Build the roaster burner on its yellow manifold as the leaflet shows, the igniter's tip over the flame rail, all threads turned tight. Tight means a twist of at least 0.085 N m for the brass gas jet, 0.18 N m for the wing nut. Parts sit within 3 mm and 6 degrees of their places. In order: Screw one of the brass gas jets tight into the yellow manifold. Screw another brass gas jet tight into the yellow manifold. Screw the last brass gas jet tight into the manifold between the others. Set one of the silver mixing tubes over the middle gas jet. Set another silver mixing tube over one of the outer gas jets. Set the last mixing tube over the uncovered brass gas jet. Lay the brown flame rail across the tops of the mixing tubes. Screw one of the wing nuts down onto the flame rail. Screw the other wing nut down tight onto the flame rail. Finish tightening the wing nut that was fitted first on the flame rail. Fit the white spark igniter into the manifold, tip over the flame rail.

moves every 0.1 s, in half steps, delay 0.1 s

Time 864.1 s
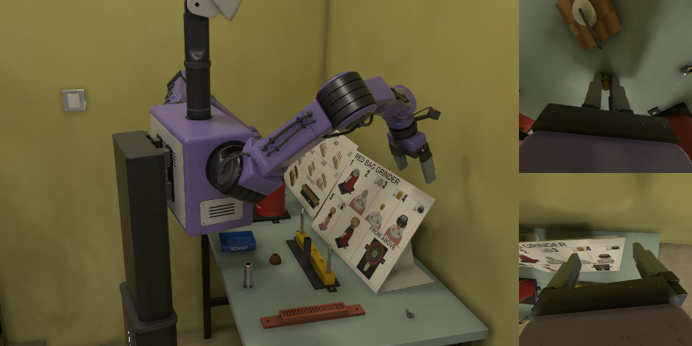C521 R607624568540590520545500410094e542557488 L495704723500600499577499437018e437594696

L500496500
L501478498
L504454498503500499500
L518422495506500495500e471466490
L531402490506500492500e473456486
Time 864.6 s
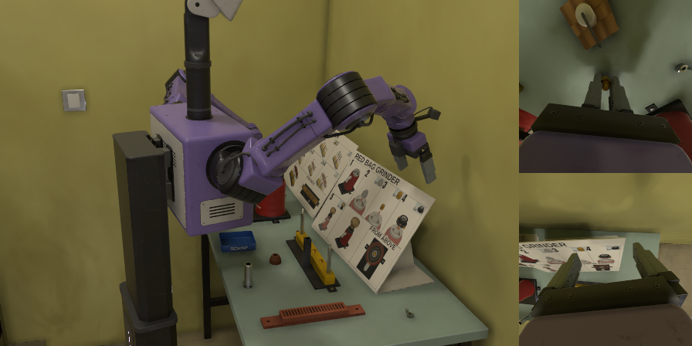C521 R607624568540590519545500410094e542557488 L496698722501600501577500437018e434592695

L550390483508500488500
L566386477508500488500
L579390469509500487500
L588396463509502487500
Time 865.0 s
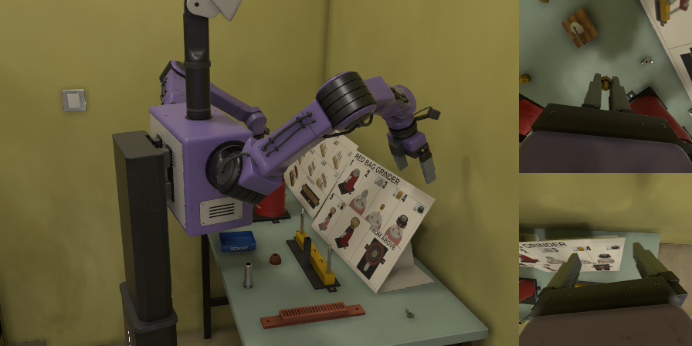C521 R607624568540590520544500410094e542557488 L504681720507600505577497436018e431585693

L592404454509502487500
L595410446508502484500
L594418436508502484500
L594426426508502484500
